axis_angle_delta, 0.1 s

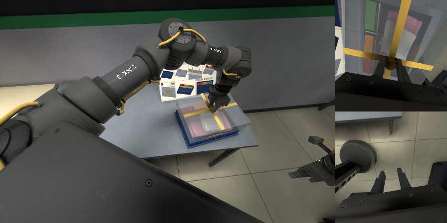R 399 -401 165, 0 0 -100, 65 -76 0, 34. L 578 -24 171, 1 0 -100, -77 -64 -1, 29. Base. Head 25 54. Camera 117 31 683, 53 25 -81, 42 -91 0

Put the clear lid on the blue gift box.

right position: 0.0 0.0 0.0
left position: 0.0 0.1 -0.3; gripper: 0.1
base: 0.0 0.0 0.0
